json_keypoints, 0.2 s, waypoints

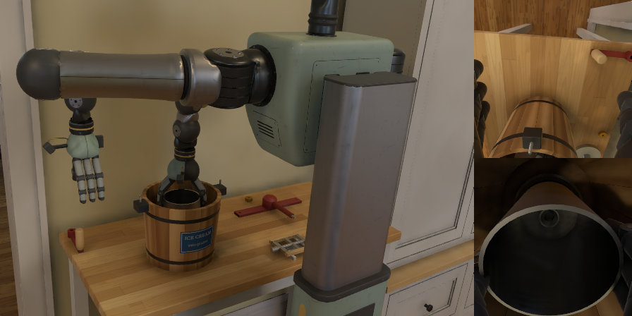R 386 170 166, 3 2 -100, 49 87 4, 109, tips 0 -68 146, 23 54 147, 0 58 147, -23 53 147. L 413 445 265, -1 1 -100, 100 -1 -1, 126, tips 0 76 145, 23 -74 147, 0 -74 147, -23 -74 147. Base. Camera -790 783 806, 78 -53 -35, -54 -84 6
{"right": {"points": [382.5, 167.5, 285.8, 354.9, 114.5, 163.5, 418.0, 226.4, 168.3], "thumb": [0.0, -68.3, 146.4], "index": [23.0, 53.9, 147.0], "middle": [0.0, 58.0, 147.1], "ring": [-23.0, 52.7, 147.1]}, "left": {"points": [414.4, 443.8, 384.9, 486.3, 444.7, 264.2, 340.2, 446.0, 265.6], "thumb": [0.0, 75.7, 144.9], "index": [23.0, -74.1, 146.5], "middle": [0.0, -74.1, 146.5], "ring": [-23.0, -74.1, 146.5]}, "base": [0.0, 0.0, 0.000]}

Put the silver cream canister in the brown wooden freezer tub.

{"right": {"points": [381.4, 167.8, 269.7, 357.8, 121.8, 147.5, 413.5, 220.5, 152.2], "thumb": [0.0, -49.7, 151.2], "index": [23.0, 35.2, 146.6], "middle": [0.0, 39.4, 147.8], "ring": [-23.0, 35.6, 146.7]}, "left": {"points": [414.1, 443.7, 385.2, 486.0, 444.6, 264.5, 339.9, 445.9, 266.0]}}
